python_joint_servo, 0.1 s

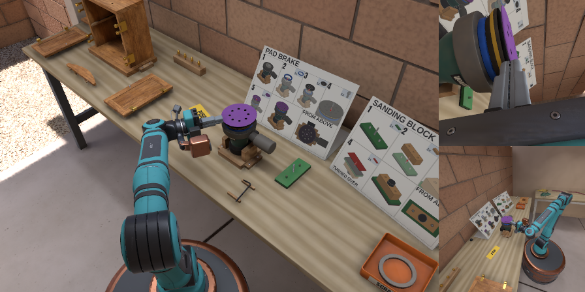R joints -46 -26 139 -93 84 -157, 446 76 199, 79 -62 0, 0 0 100, 0. Base. Camera -327 -559 1084, 54 45 -71, 60 -80 -5
arm.servo_j([-0.796, -0.462, 2.434, -1.615, 1.470, -2.738])
arm.gripper.move(0.000)
base.move(0.000, 0.000, 0.000)

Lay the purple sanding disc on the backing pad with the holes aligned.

arm.servo_j([-0.797, -0.459, 2.433, -1.615, 1.470, -2.737])
